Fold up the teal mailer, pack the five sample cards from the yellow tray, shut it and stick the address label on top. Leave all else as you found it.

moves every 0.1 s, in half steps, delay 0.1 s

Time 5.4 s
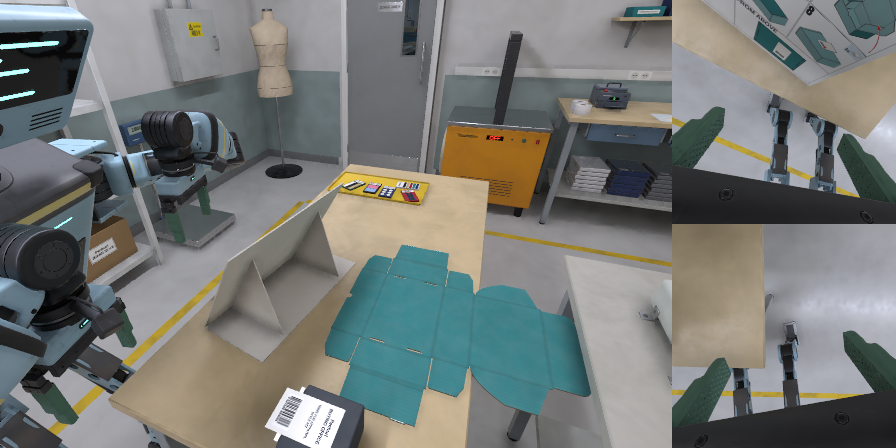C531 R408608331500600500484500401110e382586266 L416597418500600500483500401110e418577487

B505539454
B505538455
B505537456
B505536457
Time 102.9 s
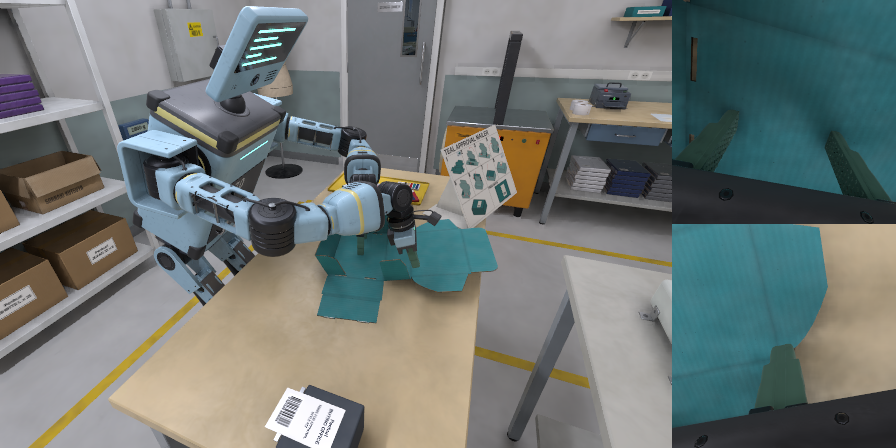C531 R547644438533594494482500402000e461591405 L515661487501600501481501402085e509596563

hold
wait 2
R504506499
R503506497
hold
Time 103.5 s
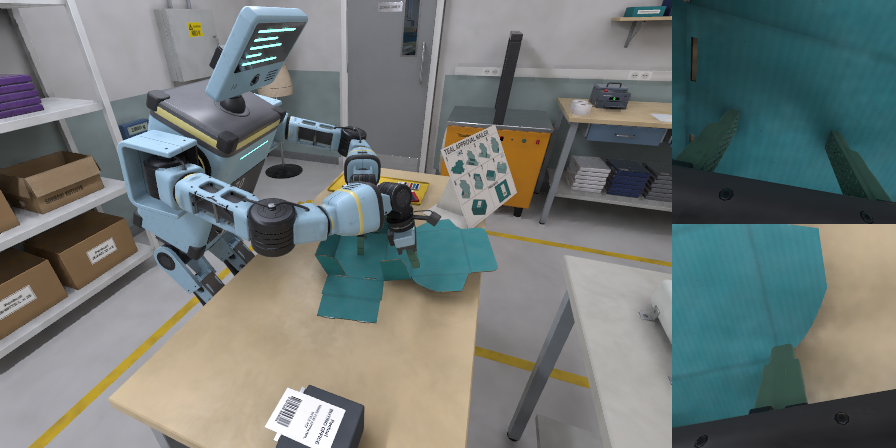C531 R547644437533594494481500402000e461591405 L515661487501600501481501402085e509596563

hold
hold
R487508500
R470508503
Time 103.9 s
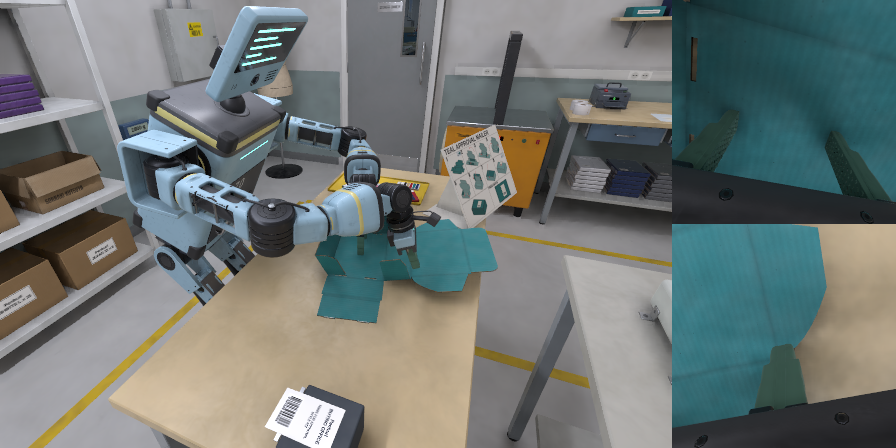C531 R547644437533594494481500402000e461591405 L515661487501600501481501402085e509596563

R461500503501500502500
R462488505501500504500
R459490508502500508500
R459490508502500508500
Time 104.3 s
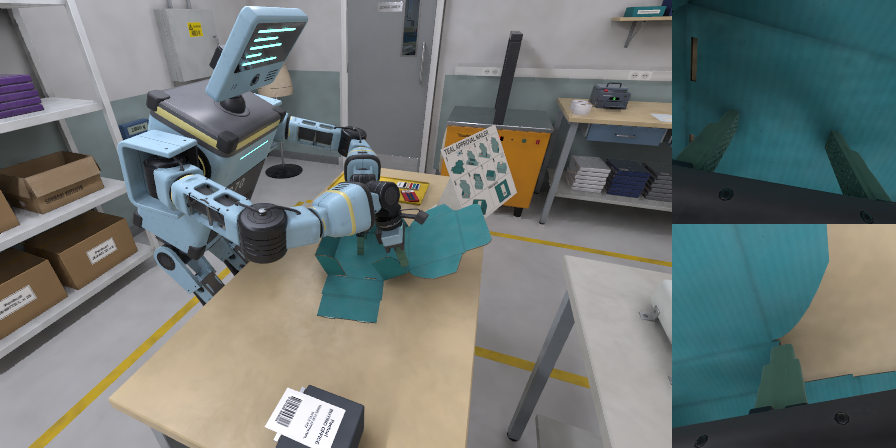C531 R539642438533594494481500402000e457591399 L515661487501600501481501402085e509596563

R454498508500500508500
R452504508501500510500
R450514509501500510500e487496483
R450520509501500510500
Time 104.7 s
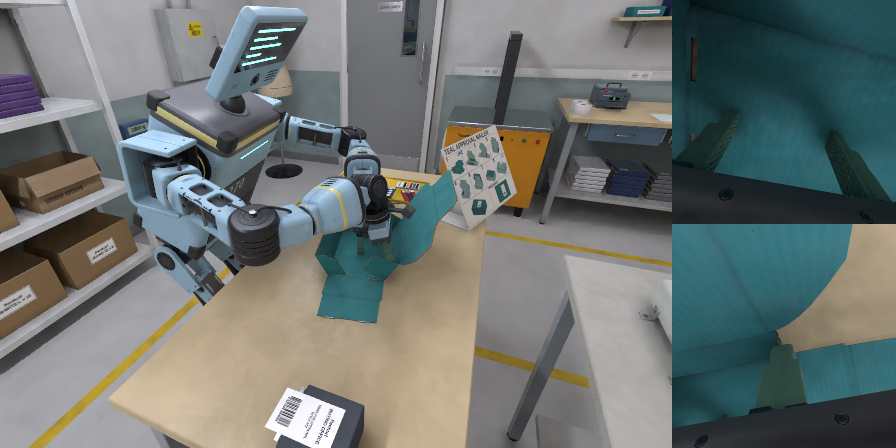C531 R529639440529595494481500402000e454589395 L515661487501600501481501402085e509596563

R452528508
R460532506502500506500
R478528503
hold
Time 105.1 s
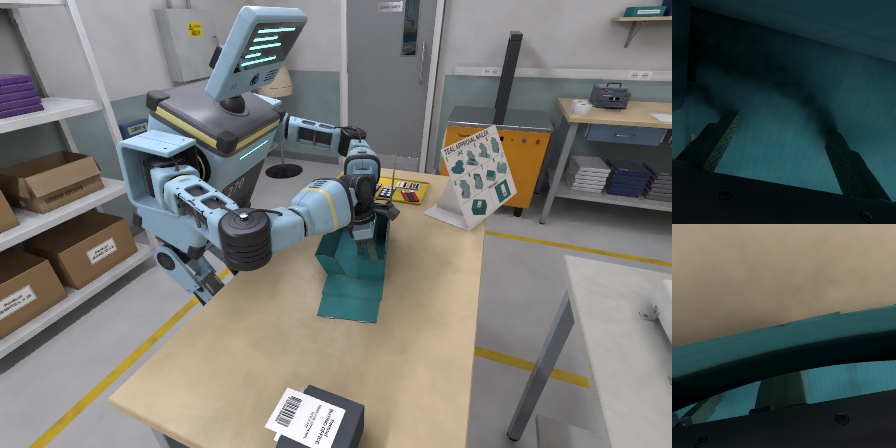C531 R520641442527596495481500402000e451589391 L515661487501600501481501402085e509596563

R499518498
hold
L500528500499500502491
L500498500
L500464500498500501481
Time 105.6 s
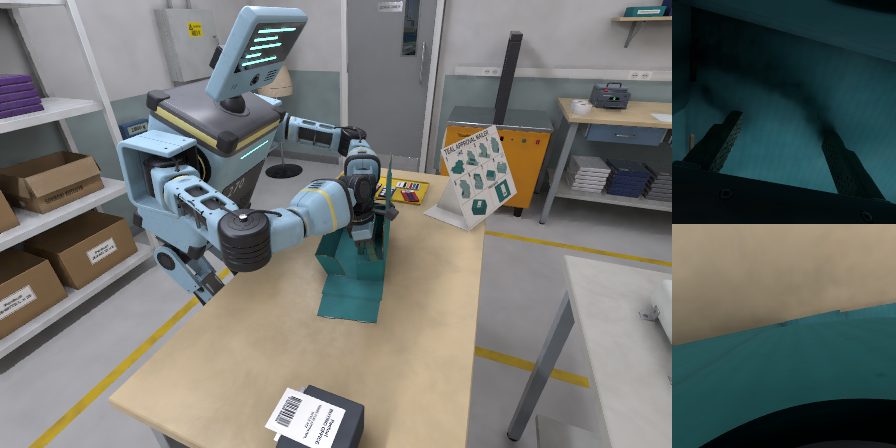C531 R520641442527596495481500402000e450589391 L515661487501600501481501402076e509596563

L507434504497500497500
L513426509496500493478
L523440514496500489500
L529454518497500484475
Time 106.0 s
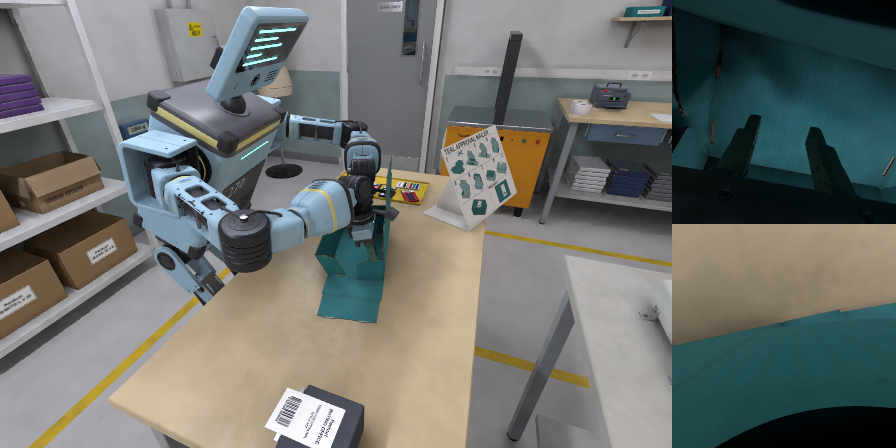C531 R520641442527596495481500402000e450589391 L517648489504600499481500402040e511591566

L534464521497500482500
R499516498 L539472526497500482475
L550484535496500480500
L556494541496500480500
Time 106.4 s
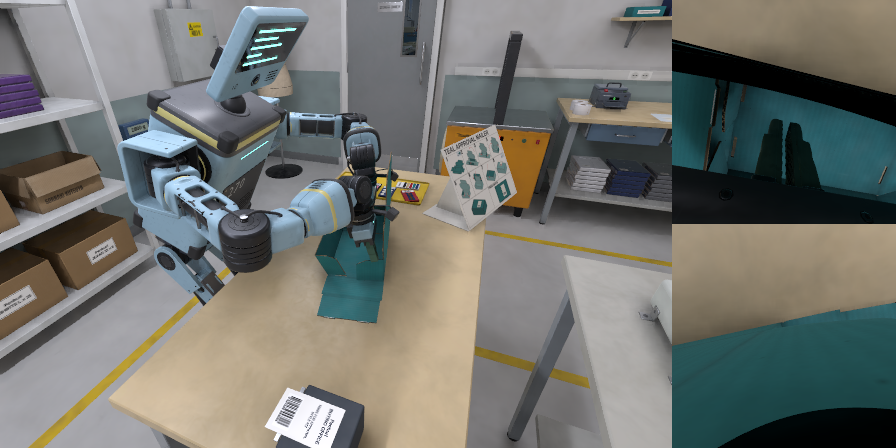C531 R520641442526596495481500402000e450589391 L524641494518598496481500402000e511585572

L540500542498500488500
L519502540
L509504537
L509506535
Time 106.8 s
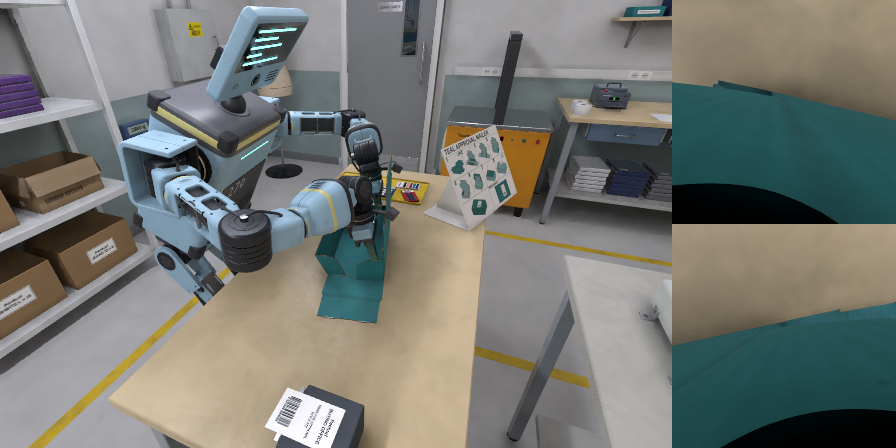C531 R520641442526596495481500402000e450589391 L532640503525597495481500402000e510584582

L504514522
L502520508
L500518500
L502512499
